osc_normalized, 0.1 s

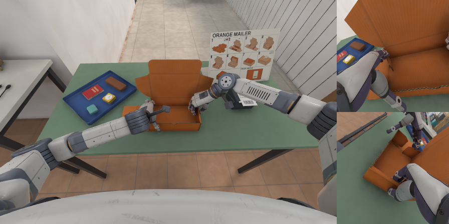R 527 -148 828, 0 -3 -100, -1 100 -3, 4, tips 15 38 124, 21 56 125, 5 57 124, -13 57 121, -28 56 109. L 491 61 842, 14 -29 -95, -96 -27 -6, 96, tips 14 28 113, 21 -123 113, 3 -123 114, -12 -120 114, -28 -116 93. Base. Head 0 55. Camera 122 1 1403, 58 0 -81, 0 -100 0

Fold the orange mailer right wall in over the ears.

[0.000, 0.000, 0.000, 0.000, 0.000, 0.000, 1.00, 0.000, 0.000, 0.000, 0.000, 0.000, 0.000, 0.000, 0.000, 0.000, 0.000, 0.000, 0.000, 0.000, 0.000, 0.000, -0.008, -0.015, 0.074, 0.031, -0.009, -0.020, -1.00, 0.001, 0.016, -0.008, 0.002, -0.014, -0.007, -0.002, -0.012, -0.012, 0.000, -0.010, -0.012, 0.000, 0.000, 0.000, 0.000, 0.000, 0.000, 0.000, 0.000]
